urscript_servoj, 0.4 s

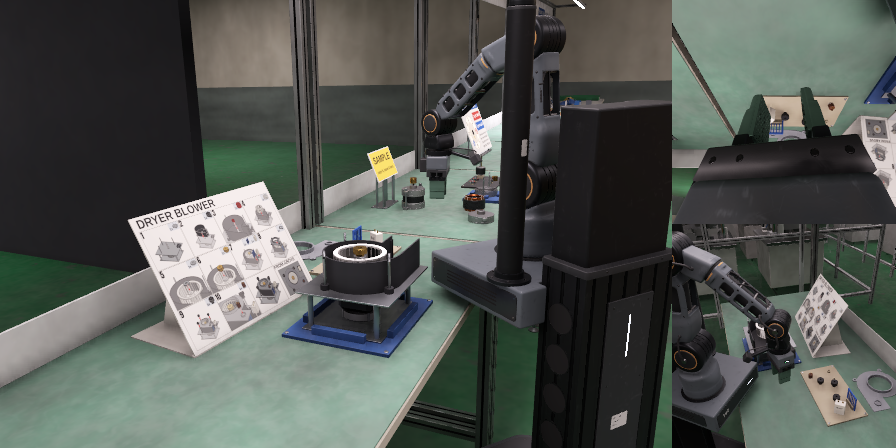R joints -12 -4 136 0 48 143, 345 61 205, 1 0 -100, -76 65 -1, 40. Torso joints 529. Base. Camera -947 969 550, 87 -41 -26, -43 -90 -3
servoj([-0.2136, -0.0751, 2.3654, -0.0032, 0.8423, 2.4980])
rq_move(147)
set_torso([0.529])
set_base([0.000, 0.000, 0.0000])

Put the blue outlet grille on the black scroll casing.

servoj([-0.2114, -0.0766, 2.3678, -0.0028, 0.8406, 2.4957])
set_base([0.031, 0.002, 0.1064])
